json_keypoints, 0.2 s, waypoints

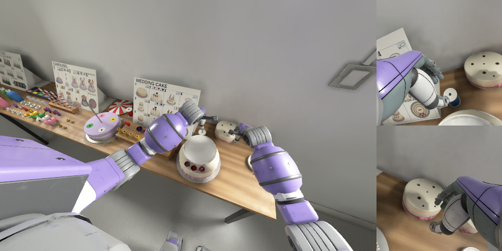R 557 -68 100, 11 18 -98, 99 -8 10, 39, tips 14 20 124, 24 74 125, 6 74 125, -10 40 66. L 536 107 156, 11 -17 -98, -97 -23 -7, 38, tips 15 -20 124, 24 -73 125, 6 -73 125, -10 -40 66. Base. Head 20 48. Camera 99 27 635, 63 23 -74, 34 -94 0
{"right": {"points": [544.1, -89.4, 217.8, 528.3, -66.0, 97.6, 586.4, -70.6, 103.3], "thumb": [14.5, 20.1, 124.2], "index": [24.1, 73.7, 125.3], "middle": [6.1, 73.7, 125.5], "ring": [-10.2, 40.4, 66.2]}, "left": {"points": [522.2, 127.3, 274.0, 507.7, 100.6, 154.4, 563.7, 113.6, 158.6], "thumb": [15.4, -20.5, 124.2], "index": [23.6, -73.2, 125.2], "middle": [6.0, -73.0, 125.2], "ring": [-9.8, -40.4, 66.1]}, "base": [0.0, 0.0, 0.000], "head": [0.351, 0.839]}

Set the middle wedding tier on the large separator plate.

{"right": {"points": [573.9, -108.4, 210.6, 562.4, -80.9, 90.7, 620.2, -88.2, 97.8], "thumb": [14.6, 20.0, 124.2], "middle": [6.1, 73.7, 125.4], "ring": [-10.2, 39.7, 66.0]}, "left": {"points": [565.7, 109.6, 255.5, 553.5, 81.1, 136.0, 609.8, 92.8, 141.4], "thumb": [15.8, -20.6, 124.2], "index": [23.7, -72.8, 125.1], "middle": [5.9, -73.7, 125.2], "ring": [-9.8, -40.5, 65.6]}, "base": [0.0, 0.1, 0.000]}
